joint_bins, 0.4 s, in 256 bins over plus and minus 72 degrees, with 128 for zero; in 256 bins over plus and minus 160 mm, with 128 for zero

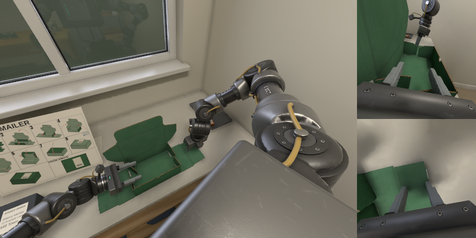R joints 76 66 -116 117 -50 -32 -32, 382 -426 792, 19 -5 -98, -27 -96 0, 44. L joints 57 11 -103 68 -6 37 -135, 454 -127 841, -23 -95 -20, -97 25 -7, 61. Torso joints 772. Base. Camera 104 -56 1470, 51 -49 -71, -69 -72 0

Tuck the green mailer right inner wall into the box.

127 126 128 125 129 130 128 103 128 128 128 128 128 128 128 144 128 128 128 128
